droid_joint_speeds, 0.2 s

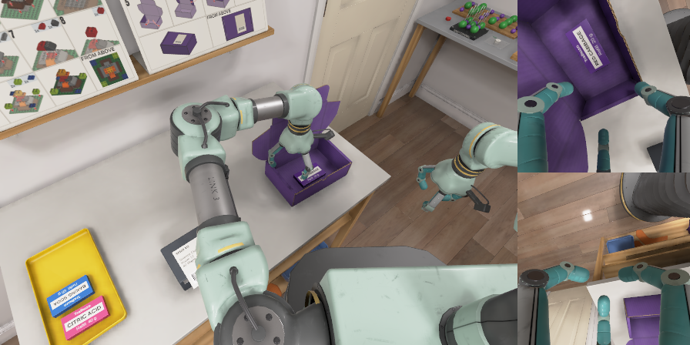R joints 97 60 -103 130 112 -96 20, 399 -269 953, 9 1 -100, 17 98 2, 44, tips 0 -30 132, 26 15 133, -26 15 132. L joints 92 22 -101 86 120 -94 125, 545 88 928, 1 -1 -100, -85 -53 -1, 97, tips 0 57 146, 49 -28 147, -49 -29 147. Torso joints 386. Base. Camera -3 224 1624, 59 -4 -80, -3 -100 2

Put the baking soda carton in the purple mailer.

[-0.01, 0.01, 0.00, -0.01, 0.00, 0.01, -0.02, 0.69, 0.000, 0.000, 0.000, 0.000, 0.000, 0.000, 0.000, 0.000, 0.000, 0.11, 0.70, -0.11, 0.89, -0.13, 0.06, 0.24, 0.32, 0.000, 0.000, 0.000, 0.000, 0.000, 0.000, 0.000, 0.000, 0.000, 0.000, 0.000, 0.000, 0.00]
